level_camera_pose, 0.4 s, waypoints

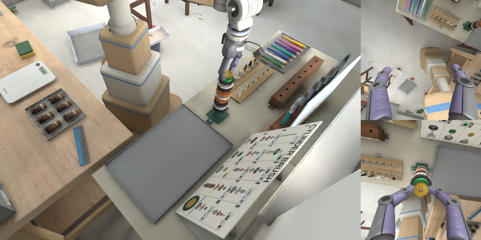R 160 559 557, 1 100 0, -64 1 -77, 24, tips 0 -20 146, 0 20 146. L 198 254 1037, 0 100 0, -37 0 -93, 126, tips 0 75 146, 0 -74 147. Base. Camera 804, 0 83 55, 100 -1 0
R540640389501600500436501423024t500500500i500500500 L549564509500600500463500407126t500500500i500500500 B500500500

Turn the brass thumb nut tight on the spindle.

R540640389500600500400500503009t500512496i500481492 B500500501
